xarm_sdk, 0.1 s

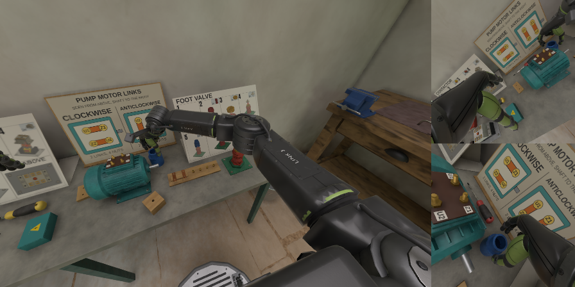R 611 99 86, -1 0 -100, 81 59 -1, 61, tips 15 9 125, 24 85 126, 6 85 125, -10 40 66, -22 40 59. L 407 371 260, 0 0 -100, -100 0 0, 96, tips 15 12 123, 21 -106 124, 4 -106 125, -13 -107 122, -28 -104 102. Base. Head -18 43. Camera 101 -23 539, 70 -23 -68, -31 -95 0
right.set_servo_cartesian([611.5, 98.8, 86.1, -179.3, -0.3, 125.9])
right.set_gripper_position(539)
right.move_thumb(15.1, 8.9, 124.5)
right.move_index(23.7, 84.6, 125.5)
right.move_middle(6.1, 85.0, 125.4)
right.move_ring(-9.5, 40.2, 65.5)
right.move_little(-21.7, 39.6, 59.3)
left.set_servo_cartesian([406.8, 371.5, 259.8, 179.9, -0.1, -89.9])
left.set_gripper_position(850)
left.move_thumb(15.0, 12.0, 123.1)
left.move_index(21.1, -105.6, 124.2)
left.move_middle(4.0, -106.2, 125.3)
left.move_ring(-12.6, -106.9, 121.5)
left.move_little(-28.1, -104.4, 102.2)
base.move(0.0, 0.0, 0.0)
head.move(-18.2, 42.6)

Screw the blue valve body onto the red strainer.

right.set_servo_cartesian([612.1, 98.9, 79.5, -179.4, -0.3, 125.8])
right.set_gripper_position(537)
right.move_thumb(15.1, 8.7, 124.5)
right.move_index(23.7, 84.7, 125.5)
right.move_middle(6.0, 84.4, 125.2)
right.move_ring(-9.5, 40.4, 65.5)
right.move_little(-21.6, 39.6, 59.4)
left.set_servo_cartesian([406.7, 371.5, 259.9, 179.9, -0.1, -89.9])
head.move(-18.1, 42.6)
